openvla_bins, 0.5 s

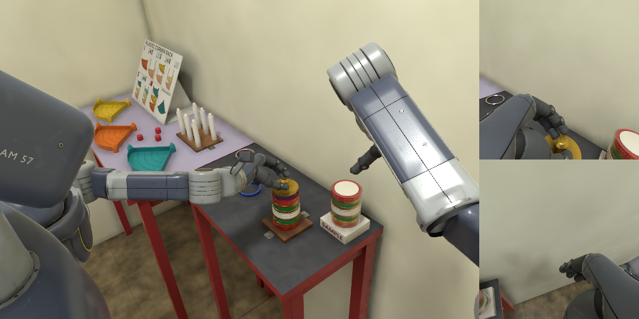R 259 26 628, -4 59 81, 98 17 -8, 96, tips 15 -12 123, 21 106 124, 4 106 125, -13 107 122, -28 104 102. L 110 51 917, 83 41 38, -4 71 -70, 19, tips 14 -28 124, 23 -62 125, 5 -64 126, -10 -43 56, -22 -41 51. Base. Camera 718, -12 -83 -55

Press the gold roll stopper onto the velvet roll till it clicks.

128 128 128 128 128 128 255 128 128 128 128 128 128 128 128 128 128 128 128 128 128 128 84 105 108 128 128 128 186 128 146 128 128 108 128 129 109 128 128 129 132 127 128 133 128 128 128
